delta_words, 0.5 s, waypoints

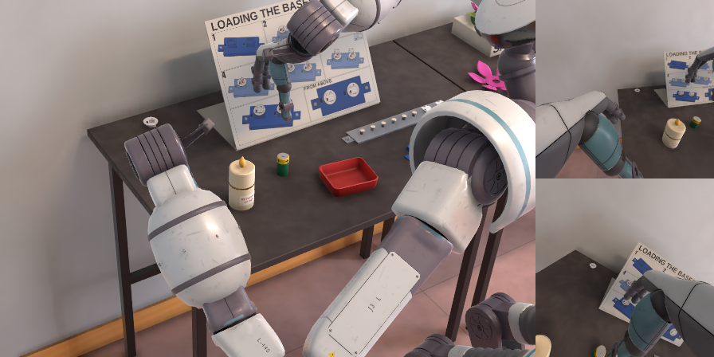R 50 1030 1616, 0 100 0, -44 0 90, 103, tips 21 -5 153, 30 118 156, 6 121 155. L -128 1048 1337, 37 88 30, 65 -1 -76, 106, tips 22 3 154, 30 -121 155, 6 -124 154. Camera 1214, 2 61 79, 100 -4 0

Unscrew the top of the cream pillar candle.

R left 20 down 13 near 61 cw 9 close 14t500507500i500495499m500491500 L right 28 down 56 away 57 tipaway 13 tipright 15 close 4t500499499i500502499m500507500
